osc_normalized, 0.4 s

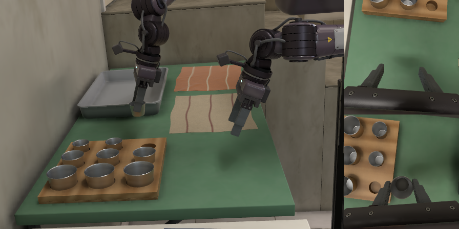R 543 84 113, 32 6 -95, 20 -98 0, 46. L 278 265 113, 39 0 -92, 0 -100 0, 75. Base. Camera 335 1330 556, 8 -93 -36, -100 -6 -8

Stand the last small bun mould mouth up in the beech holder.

[0.002, 0.001, -0.001, 0.000, 0.000, 0.000, 0.21, 0.002, 0.002, 0.002, 0.000, 0.000, 0.000, -0.37, -0.154, 0.460, 0.002]
